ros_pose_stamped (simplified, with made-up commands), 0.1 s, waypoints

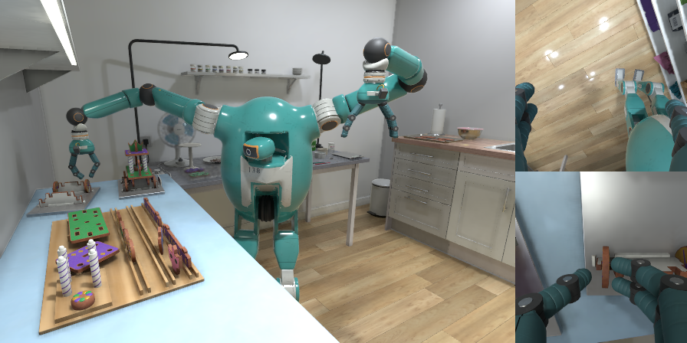R 67 -743 93, 0 1 -100, 35 -94 -1, 19, tips 0 -18 146, 12 18 146, -12 18 147. L 316 313 299, 0 0 -100, 0 -100 0, 126, tips 0 75 145, 12 -74 147, -12 -74 147. Base. Camera 1250 3 414, -97 -3 -25, -3 100 0
right_pose: {position: {x: 0.0675, y: -0.7434, z: 0.0930}, orientation: {x: -0.984, y: -0.177, z: -0.002, w: 0.006}}
right_gripper: {position: 0.0194}
right_thumb: {thumb_x: 0.0000, thumb_y: -0.0183, thumb_z: 0.1456}
right_index: {index_x: 0.0115, index_y: 0.0180, index_z: 0.1463}
right_middle: {middle_x: -0.0115, middle_y: 0.0182, middle_z: 0.1468}
left_pose: {position: {x: 0.3161, y: 0.3135, z: 0.2992}, orientation: {x: 1.000, y: 0.001, z: 0.001, w: 0.001}}
left_gripper: {position: 0.1261}
left_thumb: {thumb_x: 0.0000, thumb_y: 0.0751, thumb_z: 0.1454}
left_index: {index_x: 0.0115, index_y: -0.0740, index_z: 0.1466}
left_middle: {middle_x: -0.0115, middle_y: -0.0740, middle_z: 0.1466}
base: {forward: 0.0000, left: 0.0000, turn_left: 0.000}

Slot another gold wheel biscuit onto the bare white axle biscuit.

right_pose: {position: {x: 0.1198, y: -0.7010, z: 0.1043}, orientation: {x: -0.986, y: -0.169, z: 0.002, w: 0.011}}
right_gripper: {position: 0.0192}
right_thumb: {thumb_x: 0.0000, thumb_y: -0.0185, thumb_z: 0.1455}
right_index: {index_x: 0.0115, index_y: 0.0178, index_z: 0.1464}
right_middle: {middle_x: -0.0115, middle_y: 0.0182, middle_z: 0.1470}
left_pose: {position: {x: 0.3168, y: 0.3128, z: 0.2987}, orientation: {x: 1.000, y: 0.001, z: 0.001, w: 0.001}}
